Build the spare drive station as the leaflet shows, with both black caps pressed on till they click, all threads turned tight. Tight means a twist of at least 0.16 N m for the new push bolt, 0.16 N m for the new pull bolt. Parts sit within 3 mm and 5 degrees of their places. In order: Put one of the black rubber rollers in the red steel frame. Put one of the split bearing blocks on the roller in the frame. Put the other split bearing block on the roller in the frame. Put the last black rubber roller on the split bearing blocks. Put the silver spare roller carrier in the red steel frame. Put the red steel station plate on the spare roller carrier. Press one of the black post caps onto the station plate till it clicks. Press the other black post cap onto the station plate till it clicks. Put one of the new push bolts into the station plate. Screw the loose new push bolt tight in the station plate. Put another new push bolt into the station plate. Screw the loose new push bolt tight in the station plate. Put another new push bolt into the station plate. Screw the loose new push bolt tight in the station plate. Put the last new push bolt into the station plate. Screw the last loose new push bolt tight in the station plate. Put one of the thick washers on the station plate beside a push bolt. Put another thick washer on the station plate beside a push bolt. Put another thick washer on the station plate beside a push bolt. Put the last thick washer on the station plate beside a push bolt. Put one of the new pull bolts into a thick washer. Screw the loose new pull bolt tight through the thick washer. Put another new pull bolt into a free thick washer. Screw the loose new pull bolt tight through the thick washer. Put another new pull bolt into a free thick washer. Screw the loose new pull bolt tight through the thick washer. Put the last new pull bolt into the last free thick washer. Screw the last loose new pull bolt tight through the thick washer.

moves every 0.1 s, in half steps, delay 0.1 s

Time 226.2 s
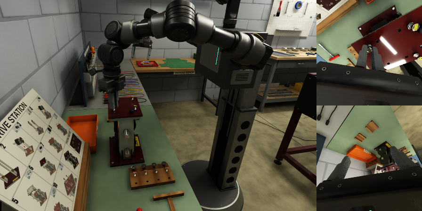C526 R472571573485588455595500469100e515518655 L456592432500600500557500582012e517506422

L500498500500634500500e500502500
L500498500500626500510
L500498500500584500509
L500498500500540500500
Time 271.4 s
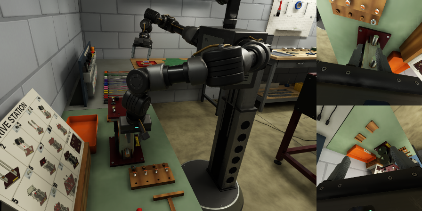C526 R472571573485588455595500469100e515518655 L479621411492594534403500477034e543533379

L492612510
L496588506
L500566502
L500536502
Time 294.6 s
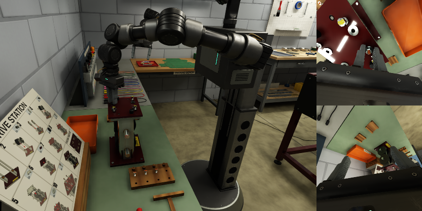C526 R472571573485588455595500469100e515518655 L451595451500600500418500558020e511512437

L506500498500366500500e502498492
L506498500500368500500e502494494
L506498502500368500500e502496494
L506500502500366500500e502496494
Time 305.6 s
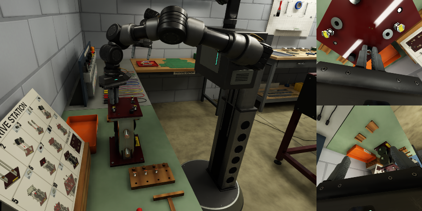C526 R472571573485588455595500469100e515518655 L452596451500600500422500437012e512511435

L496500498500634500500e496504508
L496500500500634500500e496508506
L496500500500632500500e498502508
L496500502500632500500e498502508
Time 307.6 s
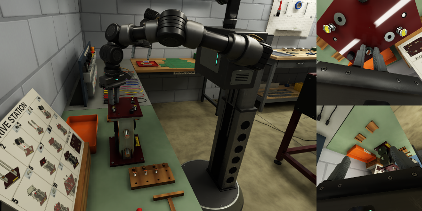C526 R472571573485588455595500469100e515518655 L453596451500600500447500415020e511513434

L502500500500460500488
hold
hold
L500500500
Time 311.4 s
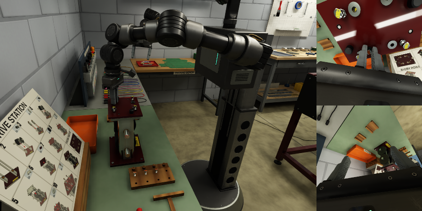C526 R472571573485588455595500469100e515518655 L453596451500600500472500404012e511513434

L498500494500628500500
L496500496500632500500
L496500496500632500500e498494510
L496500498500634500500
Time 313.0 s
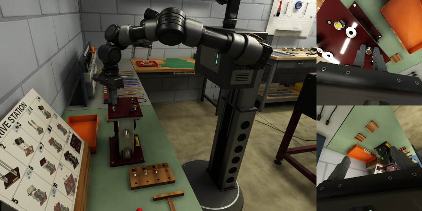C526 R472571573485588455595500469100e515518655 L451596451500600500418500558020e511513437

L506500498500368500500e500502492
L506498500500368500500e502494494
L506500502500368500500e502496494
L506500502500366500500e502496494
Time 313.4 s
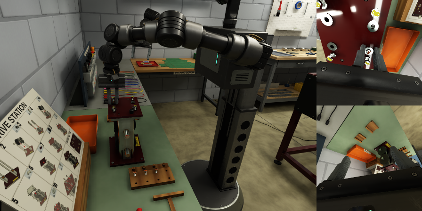C526 R472571573485588455595500469100e515518655 L452596450500600500401500486020e511514435

L504500504500366500500e500496500
L504500504500374500500
L502500504500414500500e500498502
L502500502500460500488
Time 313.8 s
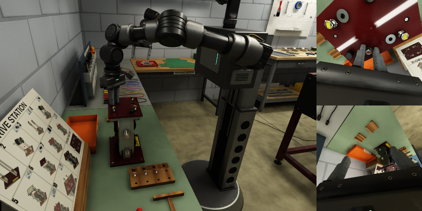C526 R472571573485588455595500469100e515518655 L453596451500600500447500415020e511513434

hold
hold
hold
L500500498500508500500
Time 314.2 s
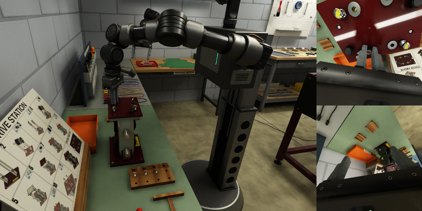C526 R472571573485588455595500469100e515518655 L453596451500600500472500404012e511513434

L500500498500550500500
L498500496500594500500
L496500496500624500500
L496500496500632500500
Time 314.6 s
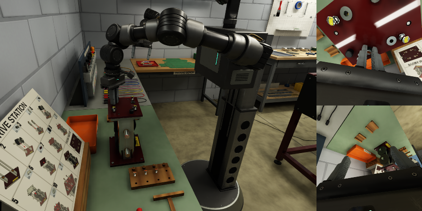C526 R472571573485588455595500469100e515518655 L453596451500600500446500416012e512512434

L496500496500634500500e500492508
L496500498500634500500e496506506
L496500500500632500500e496510504
L496500500500634500500e496506508
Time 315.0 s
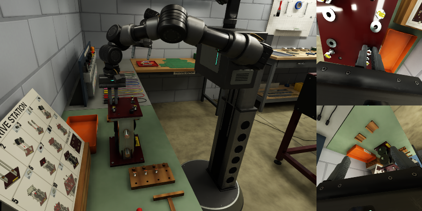C526 R472571573485588455595500469100e515518655 L452596450500600500401500486012e512510436

L496500502500632500500e498504508
L496500502500624500510e498504508
L498500502500584500508
L500500500500540500500
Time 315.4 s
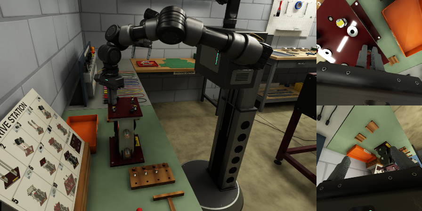C526 R472571573485588455595500469100e515518655 L451596451500600500425500566017e511511437

hold
L500500500500492500500
L502498500500452500500
L504500498500406500500
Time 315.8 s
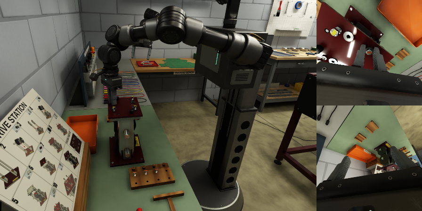C526 R472571573485588455595500469100e515518655 L451596451500600500437500577020e511511438

L506500496500376500500
L506500496500366500500e498514488
L506500498500368500500e500502492
L506498500500366500500e502494494
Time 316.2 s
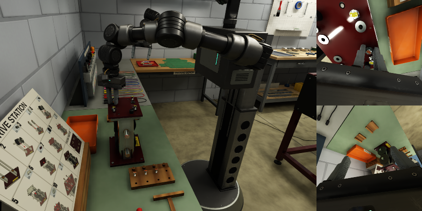C526 R472571573485588455595500469100e515518655 L452596450500600500402500519020e511514435

L506498502500368500500e502496494
L506500504500366500500e502498494
L504500504500368500500e500498500
L504502504500376500500e500496502
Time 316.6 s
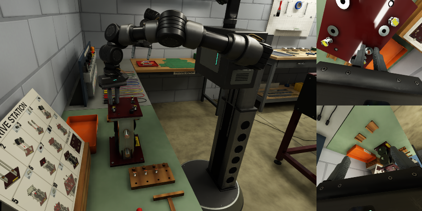C526 R472571573485588455595500469100e515518655 L452596451500600500423500436020e511514434

L502500502500416500500
L502500502500460500488
hold
hold
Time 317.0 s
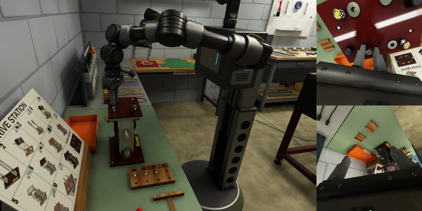C526 R472571573485588455595500469100e515518655 L453596451500600500472500404017e511513434

hold
L500500498500508500500
L500500498500548500500
L498500496500594500500e504478508
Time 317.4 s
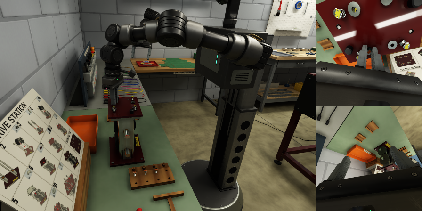C526 R472571573485588455595500469100e515518655 L453596451500600500471500404012e511513434

L498500496500626500500
L496500496500632500500e502488508
L496500496500632500500e498500506
L496500498500632500500e496504508
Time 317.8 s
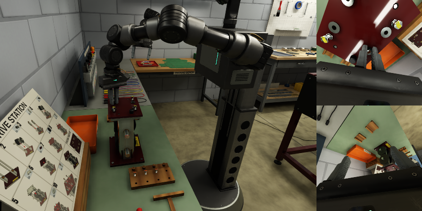C526 R472571573485588455595500469100e515518655 L452596451500600500416500447012e512510435

L496500500500634500500e496506508
L496500500500634500500
L496500502500632500500e496506510
L496500502500624500510
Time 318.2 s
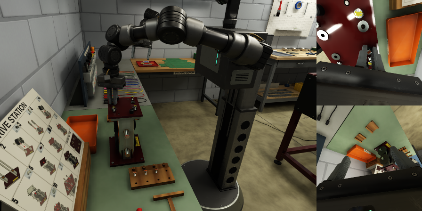C526 R472571573485588455595500469100e515518655 L451596450500600500405500530012e512510437

L498500502500586500508e498504506
hold
L500500500500508500500
L502500500500492500500
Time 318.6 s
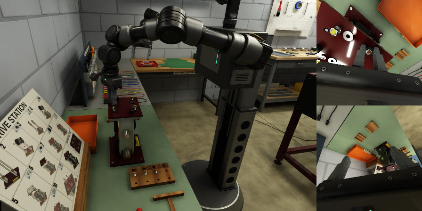C526 R472571573485588455595500469100e515518655 L451596451500600500437500578020e511511438

L502500498500452500500
L504500496500406500500
L504500496500376500500
L506500498500368500500e498514488
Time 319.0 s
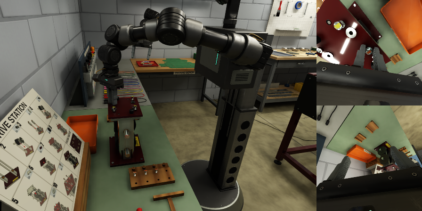C526 R472571573485588455595500469100e515518655 L451596451500600500418500557020e511513437

L506500498500366500500e500502492
L508500500500368500500e500496494
L506500502500366500500e502496494
L506500504500368500500e502496496
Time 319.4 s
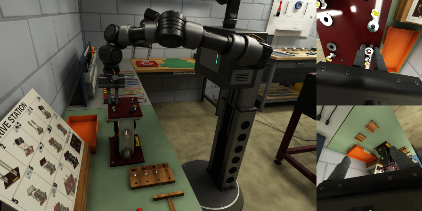C526 R472571573485588455595500469100e515518655 L452596450500600500403500474020e511514435

L504500504500368500500e500498500
L504500504500376500500e500498500
L502500502500416500500
L502500500500462500486
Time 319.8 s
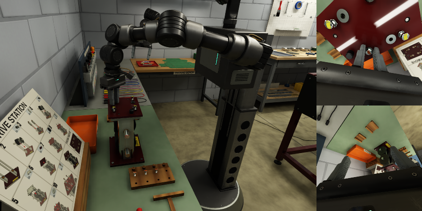C526 R472571573485588455595500469100e515518655 L453596451500600500456500410020e511514434

hold
hold
L500500500500500500500
hold
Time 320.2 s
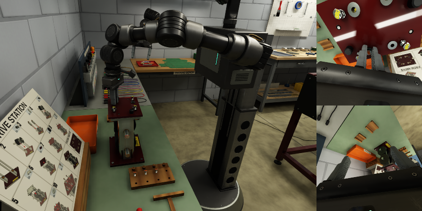C526 R472571573485588455595500469100e515518655 L453596451500600500472500404013e511514434

hold
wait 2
L498500498500550500500
L498500496500600500500
L496500496500634500500
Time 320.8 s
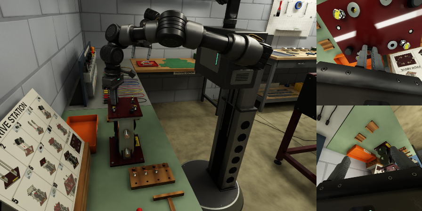C526 R472571573485588455595500469100e515518655 L453596451500600500465500406012e511513434

L496500496500636500500
L496500498500634500500e500492510
L496500498500636500500e498502506
L496500500500636500500e496508506
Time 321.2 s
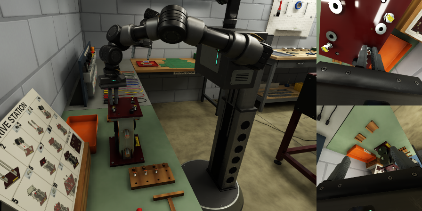C526 R472571573485588455595500469100e515518655 L452596450500600500405500468012e512510436

L496500500500636500500e496504508
L496500502500634500500e496506510
L498500502500628500500e496506508
L498502502500588500500
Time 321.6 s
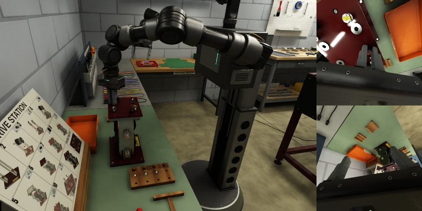C526 R472571573485588455595500469100e515518655 L451596451500600500415500553012e511511437

L500502500500542500500
hold
hold
hold
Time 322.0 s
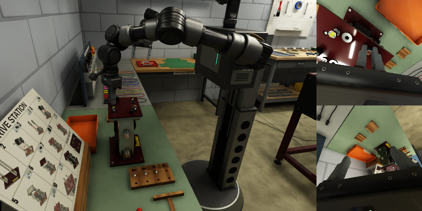C526 R472571573485588455595500469100e515518655 L450596451500600500442500581013e511511438

L502500498500484500510
L504500498500472500504
L502500498500474500500
hold
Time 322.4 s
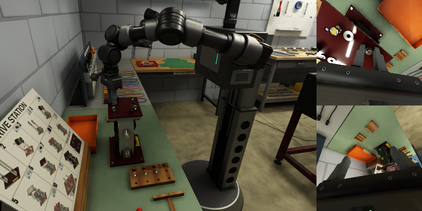C526 R472571573485588455595500469100e515518655 L451596451500600500433500574021e511512437

hold
hold
hold
hold
L502476500
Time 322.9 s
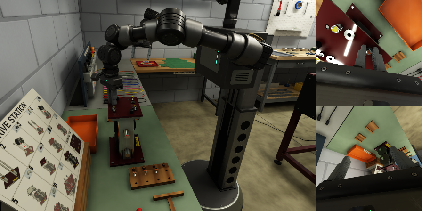C526 R472571573485588455595500469100e515518655 L451596451500600500431500573017e511512437

L502452496500498500500
L513440476500490500500
L528450451500480500509
L551474418500470500500
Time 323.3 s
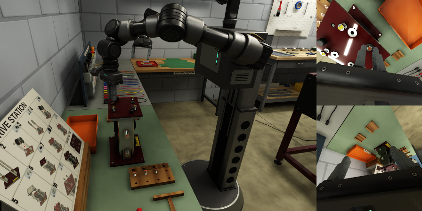C526 R472571573485588455595500469100e515518655 L451589450500600500430500571017e512508437

L568496396500464500500
L588518391500458500500
L602530399500454500500e571504358
L611540416500452500500e578502373
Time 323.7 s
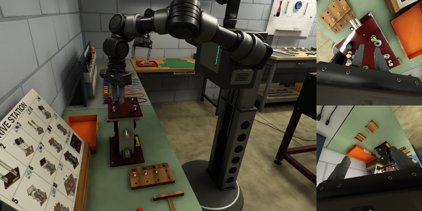C526 R472571573485588455595500469100e515518655 L463587432500600500416500554026e521504415

L615546430502452498500e580508389
L614560438502452498500
L608574444500454498500
L592596451500454500500
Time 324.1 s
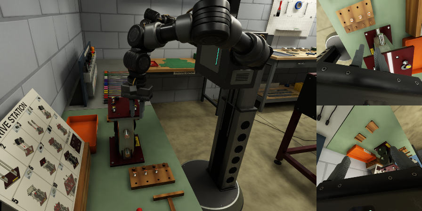C526 R472571573485588455595500469100e515518655 L484596418500600500403500525026e536506391

L575612461500456500500
L555626472500458498500
L539634481500462498500
L522634489500468500500
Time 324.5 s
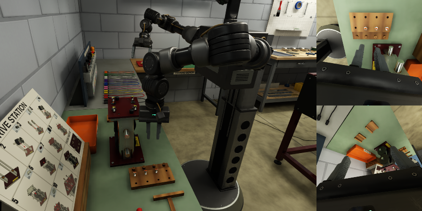C526 R472571573485588455595500469100e515518655 L499616409500600500400500495026e545520379

L512628492500474500500
L506606496500484500500
L502576498
L500540500
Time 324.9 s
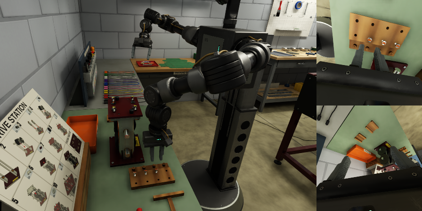C526 R472571573485588455595500469100e515518655 L502638408501600500402501478026e543537378

L500516500500500502500
hold
hold
hold
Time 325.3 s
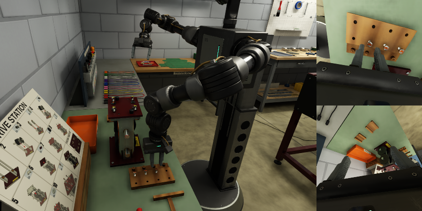C526 R472571573485588455595500469100e515518655 L503646408500600500403500477026e543541379

L498514500
L498526502
L500532502
L498524502e492510508
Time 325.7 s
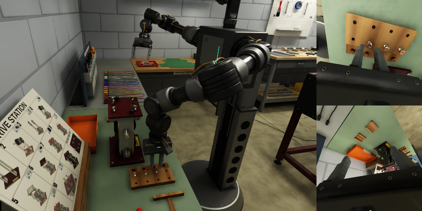C526 R472571573485588455595500469100e515518655 L503648408500600500403500477026e542542379

L500516500
hold
hold
hold
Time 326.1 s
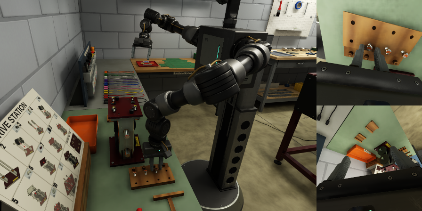C526 R472571573485588455595500469100e515518655 L502652408500600500403500477026e541544380

L500498500500500500474
hold
hold
L500500500
hold
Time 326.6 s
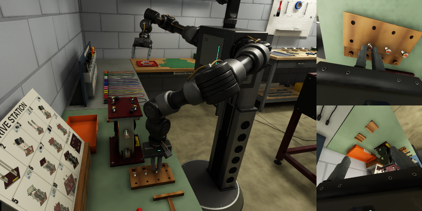C526 R472571573485588455595500469100e515518655 L502652408500600500403500477012e541544380

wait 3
L500480500
L500456500
L500418502
L502394508
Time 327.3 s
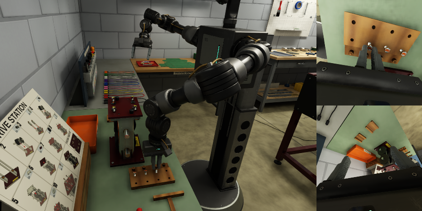C526 R472571573485588455595500469100e515518655 L502648408500600500403500477012e542541380

L495370522500492500500e508418496
L491362538500482498500e500414506
L488364558500470498500e485414523
L484368569500462498500
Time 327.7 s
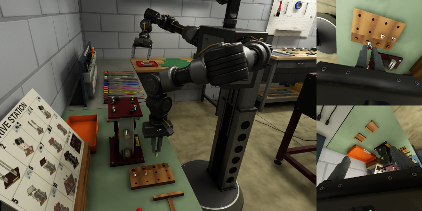C526 R472571573485588455595500469100e515518655 L502626411499600500404499472012e544528378

L477374577500456498500e468412549
L465378581500452498500e464404563
L451386582500452498500e459398581
L435396580500452500500e457412589
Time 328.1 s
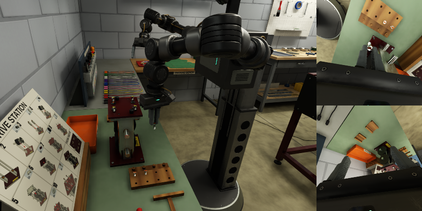C526 R472571573485588455595500469100e515518655 L497601425500600500415500447012e539511386

L417410573500454500500e453434594
L408428565500458500500e452446600
L420466549500468500500e457472587
L441498534500478502500
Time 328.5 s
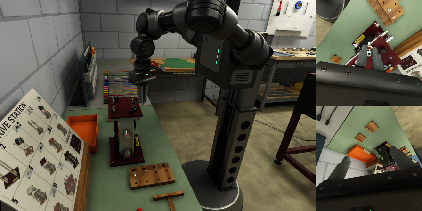C526 R472571573485588455595500469100e515518655 L485585438500600500432500426012e531497404

L469532517500488502500
L488546506
L500536498
L502518498
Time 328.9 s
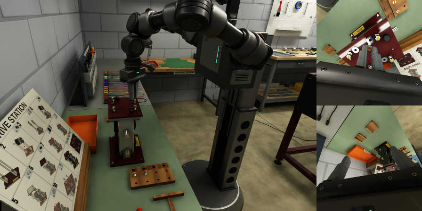C526 R472571573485588455595500469100e515518655 L475586444500600500443500418012e525499412

hold
hold
hold
L500504498
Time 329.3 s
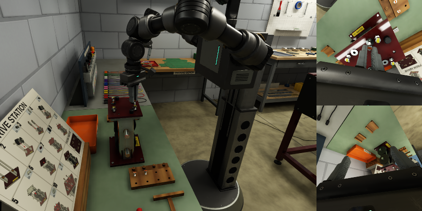C526 R472571573485588455595500469100e515518655 L475589444500600500443500418012e525500411

L500508498502498498500
L500510498
L500510500
L500510500
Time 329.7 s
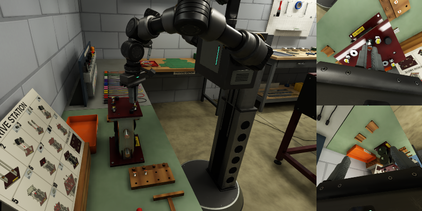C526 R472571573485588455595500469100e515518655 L475590444501600501444501417012e524501411

L500510500
hold
hold
hold
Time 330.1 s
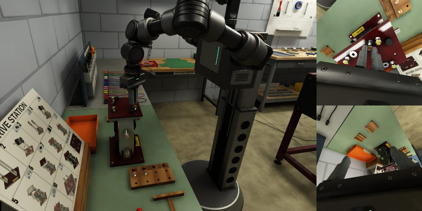C526 R472571573485588455595500469100e515518655 L475592444501600500444501417012e524502411

hold
hold
L502500500
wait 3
L500502500500488500500
L500506500500476500500
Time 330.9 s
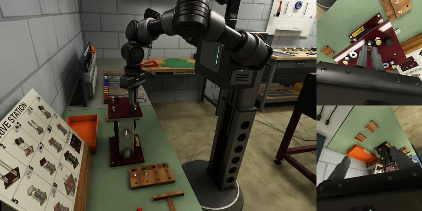C526 R472571573485588455595500469100e515518655 L475592444501600501444501417012e524502411

L500510498500458500500
L500512496500450500500
L500510496500452500500e498510496
L500508498500464500500
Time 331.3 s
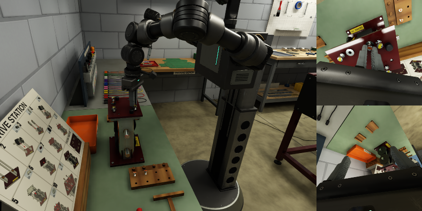C526 R472571573485588455595500469100e515518655 L475594443500600501468501405012e523505410

L500504500500480500500
hold
hold
L502500502500542500500
